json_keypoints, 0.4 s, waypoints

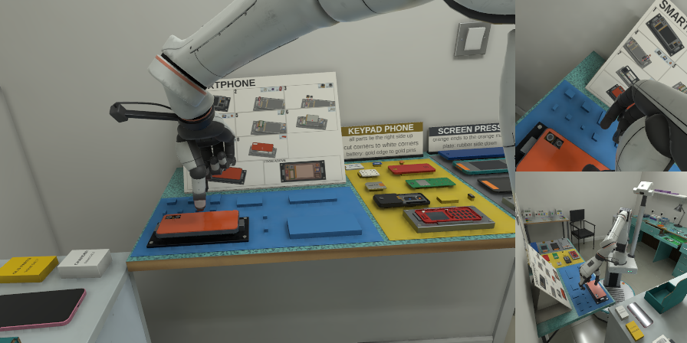R 623 -268 67, -3 2 -100, 54 -84 -4, 42, tips 21 23 172, 21 110 172, 9 62 105, -14 57 94, -30 56 84. Camera 199 216 378, 47 -79 -39, -87 -48 -6
{"arm": {"points": [626.5, -271.3, 187.3, 606.6, -242.4, 68.5, 639.7, -294.3, 66.3], "thumb": [21.2, 23.1, 171.5], "index": [21.4, 110.3, 172.3], "middle": [9.1, 61.6, 104.9], "ring": [-14.0, 57.4, 93.8], "little": [-30.0, 55.5, 84.4]}}

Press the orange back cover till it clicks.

{"arm": {"points": [598.6, -229.5, 226.7, 599.9, -233.7, 102.7, 633.6, -283.8, 120.8], "thumb": [21.2, 23.0, 171.5], "index": [21.7, 110.1, 172.1], "middle": [9.1, 61.4, 104.3], "ring": [-14.1, 57.4, 94.0], "little": [-29.6, 55.6, 84.4]}}
